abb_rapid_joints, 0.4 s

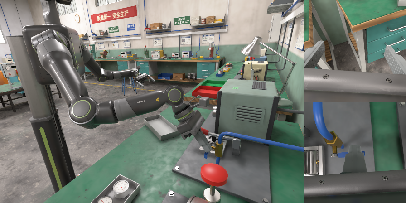R joints 23 43 74 19 -71 41, 599 -588 102, 43 -40 -81, -70 -72 -1, 0. L joints 18 38 69 103 -71 86, 586 335 116, 45 -81 -37, -89 -40 -21, 110. Torso joints 789. Camera 337 -1002 445, 19 92 -34, 97 -22 -6
T_ROB_R: MoveAbsJ [22.6,43.5,73.8,19.4,-71.5,40.8], vmax, fine, tool0;
T_ROB_R: g_MoveTo 0.0;
T_ROB_L: MoveAbsJ [18.4,38.4,68.9,103.5,-71.4,85.5], vmax, fine, tool0;
T_ROB_L: g_MoveTo 110.0;
Set_torso [788.7];

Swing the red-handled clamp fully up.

T_ROB_R: MoveAbsJ [23.3,40.8,86.3,15.9,-85.5,45.0], vmax, fine, tool0;
T_ROB_R: g_MoveTo 40.0;
T_ROB_L: MoveAbsJ [18.2,38.7,69.0,103.9,-71.4,85.4], vmax, fine, tool0;
